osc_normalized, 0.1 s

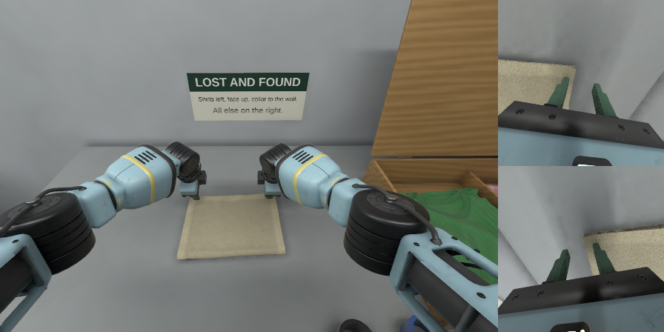R 704 -69 39, 40 2 -92, -92 -1 -40, 44. L 699 178 38, 36 1 -93, 93 1 36, 44. Base. Head 0 40. Camera 152 1 604, 77 0 -64, 0 -100 0

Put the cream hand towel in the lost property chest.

[-0.019, 0.000, 0.031, -0.008, 0.007, -0.015, 0.20, -0.009, -0.005, 0.021, 0.000, 0.000, 0.000, 0.20, 0.000, 0.000, 0.000, 0.000, 0.000]
